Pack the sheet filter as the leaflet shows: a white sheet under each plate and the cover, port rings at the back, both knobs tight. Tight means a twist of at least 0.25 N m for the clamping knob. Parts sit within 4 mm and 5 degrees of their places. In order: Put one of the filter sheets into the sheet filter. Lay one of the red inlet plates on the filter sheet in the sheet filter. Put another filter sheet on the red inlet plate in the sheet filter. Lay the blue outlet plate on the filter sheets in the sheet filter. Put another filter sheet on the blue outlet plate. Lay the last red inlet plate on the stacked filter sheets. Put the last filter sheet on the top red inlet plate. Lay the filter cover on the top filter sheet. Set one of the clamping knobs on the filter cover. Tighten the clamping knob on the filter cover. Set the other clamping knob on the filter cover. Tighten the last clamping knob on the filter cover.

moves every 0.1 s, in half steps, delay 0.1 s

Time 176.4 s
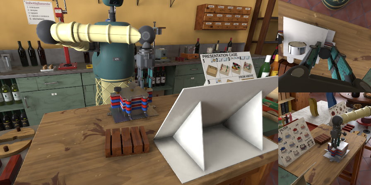C521 R509558440500600500598500522033e390497458

R499500497497602501500e501486503
R499500497497602501500
R499500497499602502500
R499500497499602502500
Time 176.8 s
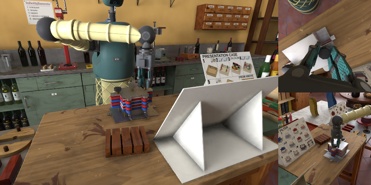C521 R509558440500600500586500448033e390494459

R498500499499602502500e503484504
R498500499499602502500
R498500499499602502500
R498500499499600502500
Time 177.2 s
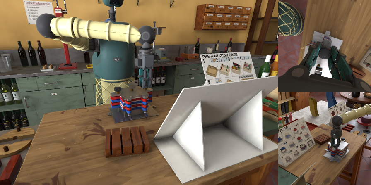C521 R509558440501600500526500403033e390490460

R498500499499600502500e504480505
R498500499498602504500
R496500498498604504500
R497500501499606502500
